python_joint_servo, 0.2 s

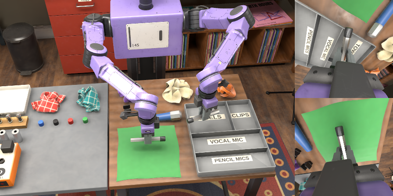R joints 101 3 73 44 -37 -106 -16, 621 -41 66, 0 0 -100, 100 -2 0, 19. L joints 126 31 51 83 -29 -94 -7, 557 194 112, 0 0 -100, -95 -30 0, 19. Torso joints 615. Base. Camera 1461 -80 1177, -69 4 -72, 8 100 -2
right.servo_j([1.758, 0.048, 1.276, 0.772, -0.643, -1.843, -0.284])
right.gripper.move(0.019)
left.servo_j([2.191, 0.538, 0.894, 1.440, -0.498, -1.642, -0.120])
left.gripper.move(0.019)
torso.move(0.615)
base.move(0.000, 0.000, 0.000)

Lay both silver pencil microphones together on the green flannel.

right.servo_j([1.693, 0.043, 1.290, 0.759, -0.728, -1.781, -0.331])
right.gripper.move(0.016)
left.servo_j([2.159, 0.524, 0.925, 1.404, -0.503, -1.653, -0.213])
left.gripper.move(0.016)
torso.move(0.616)
